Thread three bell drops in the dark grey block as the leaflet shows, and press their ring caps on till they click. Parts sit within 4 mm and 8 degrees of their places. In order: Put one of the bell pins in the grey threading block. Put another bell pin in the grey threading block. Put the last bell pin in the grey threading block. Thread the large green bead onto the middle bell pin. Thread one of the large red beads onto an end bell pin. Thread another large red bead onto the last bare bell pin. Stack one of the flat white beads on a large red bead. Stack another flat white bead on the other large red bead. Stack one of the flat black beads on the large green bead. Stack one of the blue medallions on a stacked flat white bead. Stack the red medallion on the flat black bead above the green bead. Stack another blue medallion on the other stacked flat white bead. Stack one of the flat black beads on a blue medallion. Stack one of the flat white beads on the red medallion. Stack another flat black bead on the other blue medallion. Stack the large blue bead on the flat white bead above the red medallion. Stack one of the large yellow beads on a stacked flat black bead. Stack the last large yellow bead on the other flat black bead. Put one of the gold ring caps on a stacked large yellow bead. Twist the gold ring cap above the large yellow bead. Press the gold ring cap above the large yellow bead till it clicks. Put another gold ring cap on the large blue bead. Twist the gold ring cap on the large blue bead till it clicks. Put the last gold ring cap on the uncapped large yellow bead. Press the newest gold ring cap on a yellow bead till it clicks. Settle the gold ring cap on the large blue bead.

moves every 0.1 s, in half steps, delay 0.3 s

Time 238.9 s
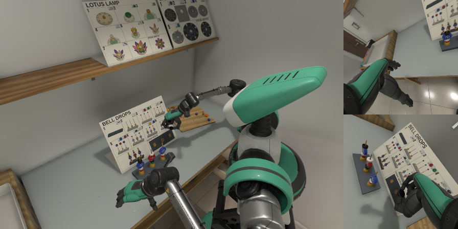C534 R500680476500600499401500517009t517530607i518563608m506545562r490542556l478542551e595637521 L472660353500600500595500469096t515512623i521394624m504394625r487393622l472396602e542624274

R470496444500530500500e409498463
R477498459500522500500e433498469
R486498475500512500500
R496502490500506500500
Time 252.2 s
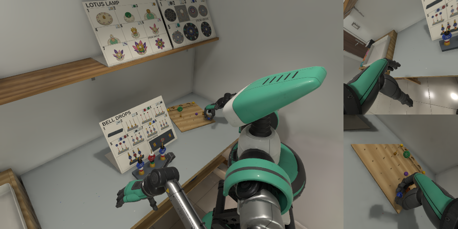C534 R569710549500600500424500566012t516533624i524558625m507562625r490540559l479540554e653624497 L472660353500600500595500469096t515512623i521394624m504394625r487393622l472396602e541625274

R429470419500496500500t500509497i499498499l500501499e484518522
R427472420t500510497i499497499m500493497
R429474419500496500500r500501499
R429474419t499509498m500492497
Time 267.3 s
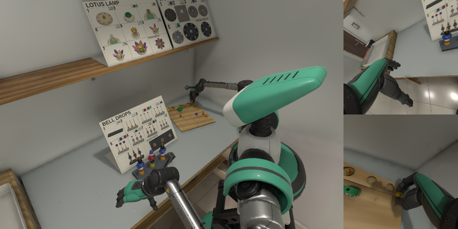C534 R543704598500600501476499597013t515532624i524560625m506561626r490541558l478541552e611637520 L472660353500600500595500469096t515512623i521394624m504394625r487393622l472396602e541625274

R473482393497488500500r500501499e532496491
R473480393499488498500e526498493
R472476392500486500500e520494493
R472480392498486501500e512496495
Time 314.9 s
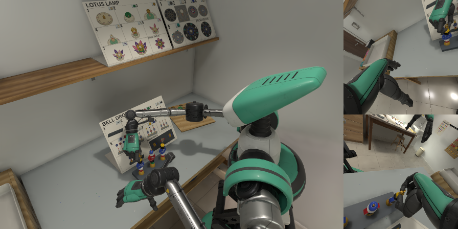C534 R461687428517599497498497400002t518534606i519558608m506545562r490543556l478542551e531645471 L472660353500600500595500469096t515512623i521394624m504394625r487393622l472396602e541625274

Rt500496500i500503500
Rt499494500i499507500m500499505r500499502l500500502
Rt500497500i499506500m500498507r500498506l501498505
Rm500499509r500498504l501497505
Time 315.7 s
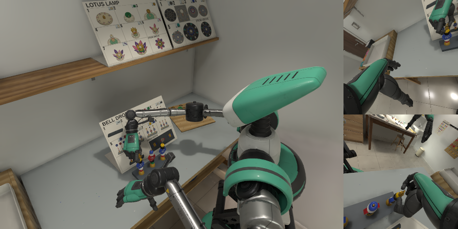C534 R461687428517599497498497400013t517527606i517566607m506543570r490541561l479540556e531645472 L472660353500600500595500469096t515512623i521394624m504394625r487393622l472396602e541625274

R501454502
R501462507497500505500
R500476516495500512500
R500488524493502517500
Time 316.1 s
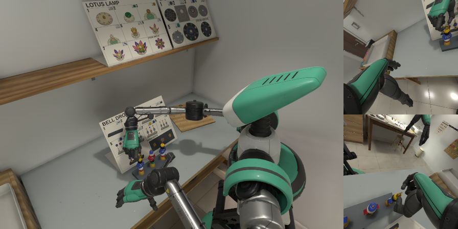C534 R461681428517599497498497400013t518527606i517567607m506544574r490540565l478539559e531643472 L472660353500600500595500469096t515512623i521394624m504394625r487393622l472396602e541625274

R501492528492502518500e526510551
R501496526492502518500
R500496518495500512500
R501498510497500505500
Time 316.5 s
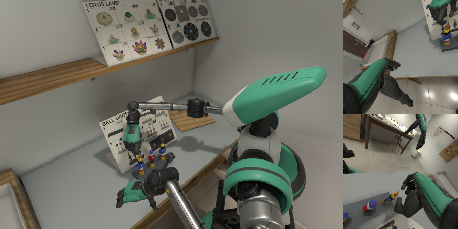C534 R461677432508599493498493400013t518527606i517567607m506544574r490540566l478539559e533643477 L472660353500600500595500469096t515512623i521394624m504394625r487393622l472396602e541625274

hold
R500500500498500501500
hold
hold
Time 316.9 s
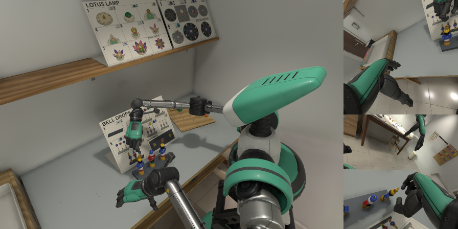C534 R461676435500599490498490401013t518527606i517567607m506544574r490540566l478539559e536644484 L472660353500600500595500469096t515512623i521394624m504394625r487393622l472396602e541625274

R502500499502506499500
R502500499502514499500
R502500496502524499500
R502500496502532499500
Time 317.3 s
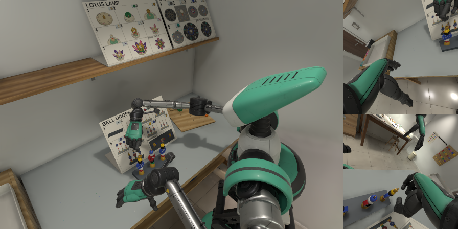C534 R461676435500599489498489401013t518527606i517567607m506544574r490540566l478539559e537644484 L472660353500600500595500469096t515512623i521394624m504394625r487393622l472396602e541625274

R503500497502536499500
R503500497500538500500
R502500496500538500500e522496531
R502498496502536499500
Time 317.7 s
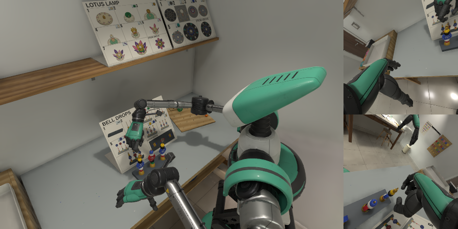C534 R461677434499600491479491403013t518527606i517567607m506544574r490540566l478539559e539646489 L472660353500600500595500469096t515512623i521394624m504394625r487393622l472396602e541625274

R502498496502536499500
R500500494502538499500
R500498497502538499500
R502498496500536497500
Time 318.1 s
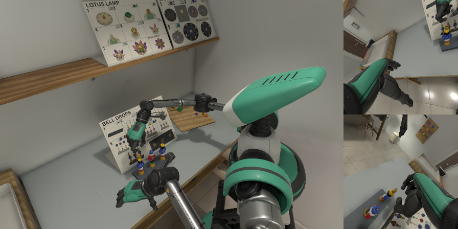C534 R461677434498600493453493412013t518527606i517567607m506544574r490540566l478539559e544645495 L472660353500600500595500469096t515512623i521394624m504394625r487393622l472396602e541625274

R502500496499536498500
R502502496502538499500
R502500496502538499500
R502498496502536499500e501482504
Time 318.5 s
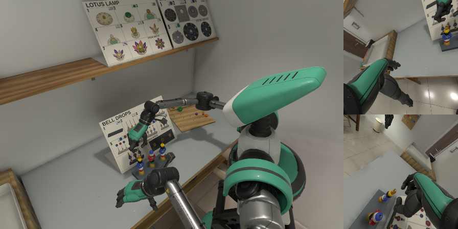C534 R461677433498600494431495428013t518527606i517567607m506544574r490540566l478539559e547644498 L472660353500600500595500469096t515512623i521394624m504394625r487393622l472396602e541625274

R500498494502536499500
R499500496502538499500
R500500494502538499500
R502500496503536497500
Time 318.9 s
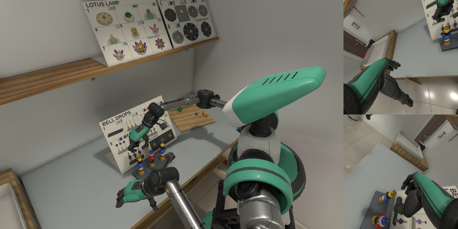C534 R461677432498600496414496449013t518527606i517567607m506544574r490540566l478539559e548642500 L472660353500600500595500469096t515512623i521394624m504394625r487393622l472396602e541625274

R502500496502536496500
R502500496500536497500
R502500496502534499500
R500500497502530499500
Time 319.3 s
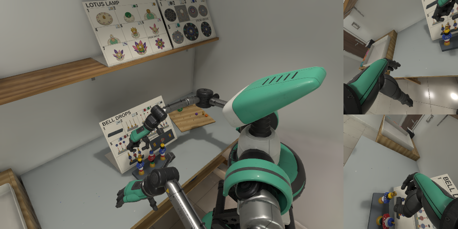C534 R461677431499600499404498474013t518527606i517567607m506544574r490540566l478539559e547640499 L472660353500600500595500469096t515512623i521394624m504394625r487393622l472396602e541625274

R502500496502522499500e488488486
R500500497502514499500
hold
R500500500500502500500
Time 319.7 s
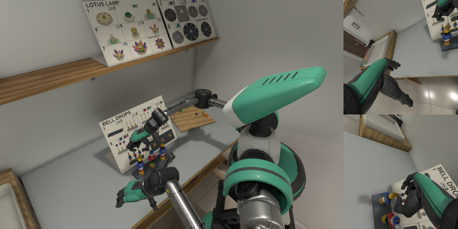C534 R462677431500600499400500497013t518527606i517567607m506544574r490540566l478539559e544639496 L472660353500600500595500469096t515512623i521394624m504394625r487393622l472396602e541625274

hold
hold
hold
R500502500
R502506499
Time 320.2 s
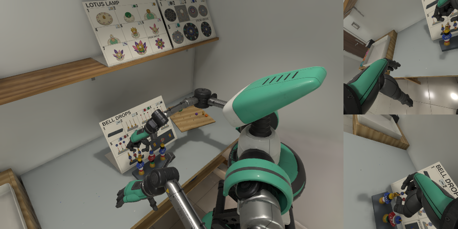C534 R462678430500600500400500501013t518527606i517567607m506544574r490540566l478539559e543638495 L472660353500600500595500469096t515512623i521394624m504394625r487393622l472396602e541625274

R502510499
R500512500
R500512500
R502512499
R502512499
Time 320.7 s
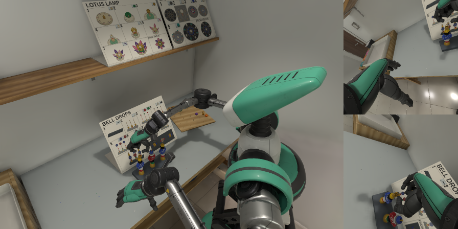C534 R462679430500600500400500501013t518527606i517567607m506544574r490540566l478539559e543638495 L472660353500600500595500469096t515512623i521394624m504394625r487393622l472396602e541625274

R500512500
R500510500
R500510500
R500510497
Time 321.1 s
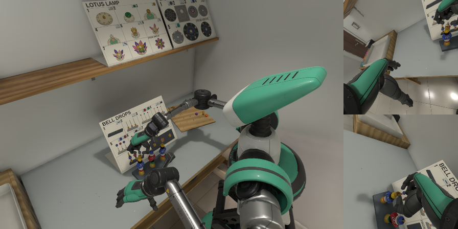C534 R462682430500600500400500501013t518527606i517567607m506544574r490540566l478539559e543639495 L472660353500600500595500469096t515512623i521394624m504394625r487393622l472396602e541625274

R500512497
R502512499
R500512500
R500510500
